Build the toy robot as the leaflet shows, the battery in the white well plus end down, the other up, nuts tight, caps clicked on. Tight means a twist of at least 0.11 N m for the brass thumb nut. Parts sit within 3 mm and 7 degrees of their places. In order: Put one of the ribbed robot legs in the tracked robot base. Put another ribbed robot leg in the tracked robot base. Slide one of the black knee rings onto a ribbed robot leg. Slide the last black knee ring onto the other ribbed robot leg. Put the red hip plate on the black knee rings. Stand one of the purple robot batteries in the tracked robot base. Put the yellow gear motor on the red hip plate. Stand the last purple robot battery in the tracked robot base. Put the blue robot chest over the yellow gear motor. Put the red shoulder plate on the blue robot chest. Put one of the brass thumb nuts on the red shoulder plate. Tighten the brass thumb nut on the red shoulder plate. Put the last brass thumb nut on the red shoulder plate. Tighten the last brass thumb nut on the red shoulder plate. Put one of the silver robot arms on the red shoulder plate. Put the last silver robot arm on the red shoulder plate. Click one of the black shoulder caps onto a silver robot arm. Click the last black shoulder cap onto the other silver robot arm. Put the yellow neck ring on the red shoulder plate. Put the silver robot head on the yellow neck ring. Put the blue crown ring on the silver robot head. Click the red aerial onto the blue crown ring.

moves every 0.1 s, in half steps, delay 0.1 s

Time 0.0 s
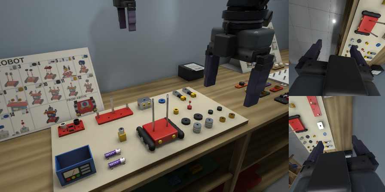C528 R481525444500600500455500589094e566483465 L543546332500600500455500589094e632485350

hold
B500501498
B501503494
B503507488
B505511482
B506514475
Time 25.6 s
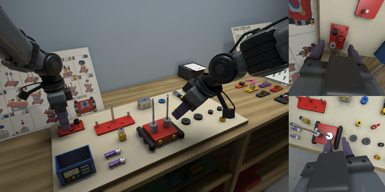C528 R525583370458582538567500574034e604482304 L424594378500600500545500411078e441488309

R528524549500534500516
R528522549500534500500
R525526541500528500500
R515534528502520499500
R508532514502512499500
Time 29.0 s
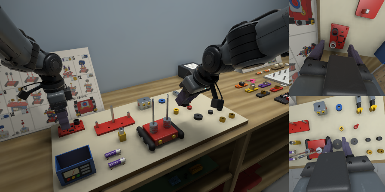C528 R530576383471582549587501549033e596482302 L424594378500600500545500411078e441488309

R459414473498488501500
R441432461498482501500
R428452451497478502500
R419470442497474502500
R418486443497474502500
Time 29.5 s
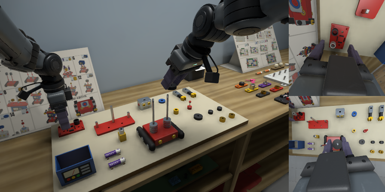C528 R515558372463583542578503563033e596477293 L424594378500600500545500411078e441488309

R437508456497480502500
R460522472497488502500
R482516486498494501500
hold
R500502500
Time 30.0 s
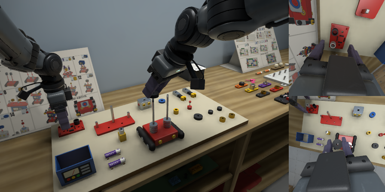C528 R502560364457583535569506573033e592478295 L424594378500600500545500411078e441488309

hold
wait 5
R500502500
R500506500
R500508500
R500510500
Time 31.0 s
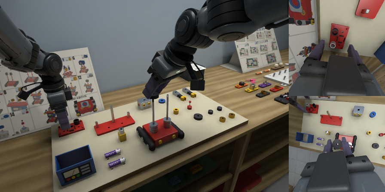C528 R502561364457583535569506573033e591479295 L424594378500600500545500411078e441488309

R500512500
R498510501
R500510503
R501510502
R501510502
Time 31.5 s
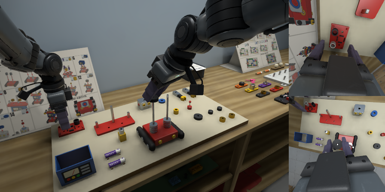C528 R502563364457583534569506572033e591479296 L424594378500600500545500411078e441488309

R501510502
R501508502504500499500
R500506500506500498500
hold
hold
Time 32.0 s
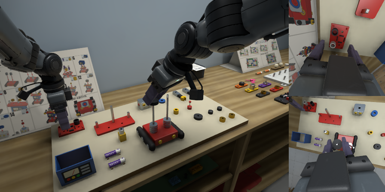C528 R502566364457583536569504573033e591480297 L424594378500600500545500411078e441488309

R500528500502500499500
R499558498506500498500
R499574498
R502574499
R500556500
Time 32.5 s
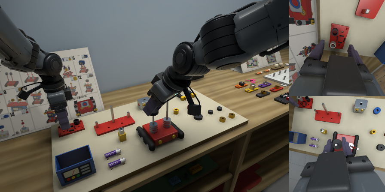C528 R502577364458582539569501573033e588482301 L424594378500600500545500411078e441488309

R500532500
R502514499
hold
hold
hold
R499500498500500500510
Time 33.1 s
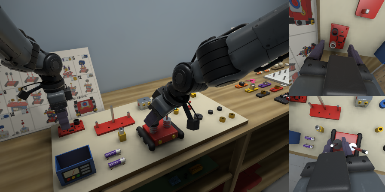C528 R502585364458582539569501573033e585484305 L424594378500600500545500411078e441488309

R499500498500500500509
hold
hold
R505490497
R515470487
R529456472
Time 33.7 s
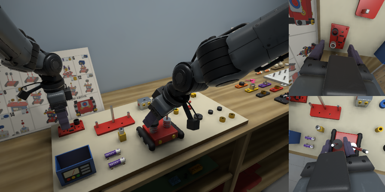C528 R503584363458582539569501573042e586484304 L424594378500600500545500411078e441488309

R539450455
R548464468500502500500
R557496501500508500500
R564520538502514499500
R565528560502518499500
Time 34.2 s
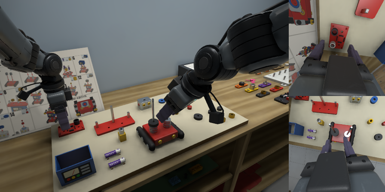C528 R514575357459582540571501571042e598478295 L424594377500600500545500411078e441488309

R563528571500518500500
R562528574500516500500
R561528572500516500500
R561528572500518500500
R563528571500518500508
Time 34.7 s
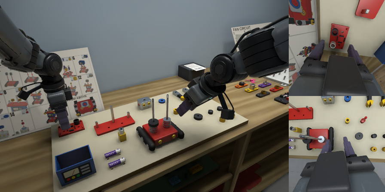C528 R532583375466582546581500558042e601481301 L424594378500600500545500411078e441488309

R561526572500518500500
R552530559500514500500
R534538537500508500500
R518532519
R505514507500502500500
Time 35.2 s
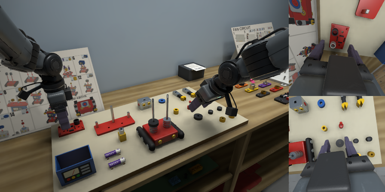C528 R547592392473582551589501546050e601486311 L424594378500600500545500411078e441488309

hold
hold
hold
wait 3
R500518500
R499536498502500499500
